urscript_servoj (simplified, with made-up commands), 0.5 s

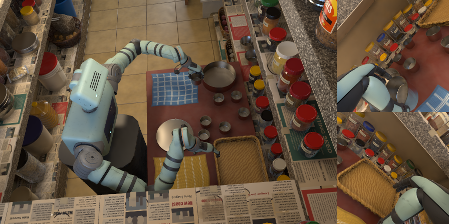R joints 64 29 -25 105 86 -141 101, 550 -110 1042, 0 0 -100, 100 0 0, 81, tips 13 -10 103, 18 89 104, 3 90 105. L joints 18 70 -2 116 82 -88 57, 478 388 952, 0 0 -100, -100 -1 0, 38, tips 13 -4 105, 13 -71 105, 5 -38 53. Torso joints 241. Base. Camera 567 -635 2270, -14 51 -85, 99 10 -11
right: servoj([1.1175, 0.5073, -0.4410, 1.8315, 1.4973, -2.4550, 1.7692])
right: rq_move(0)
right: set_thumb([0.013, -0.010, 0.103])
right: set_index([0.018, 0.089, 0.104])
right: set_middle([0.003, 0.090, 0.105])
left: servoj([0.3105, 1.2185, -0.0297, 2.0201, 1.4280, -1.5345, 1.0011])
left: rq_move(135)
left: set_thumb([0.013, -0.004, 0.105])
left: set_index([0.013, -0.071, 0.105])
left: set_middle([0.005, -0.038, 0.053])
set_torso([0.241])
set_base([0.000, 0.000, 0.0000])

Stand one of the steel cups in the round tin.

right: servoj([1.1177, 0.5069, -0.4409, 1.8303, 1.4961, -2.4540, 1.7677])
left: servoj([0.4206, 1.1571, -0.0917, 1.7987, 1.3893, -1.4872, 0.8706])
left: rq_move(183)
left: set_thumb([0.014, -0.015, 0.105])
left: set_index([0.014, -0.061, 0.104])
left: set_middle([0.005, -0.037, 0.053])
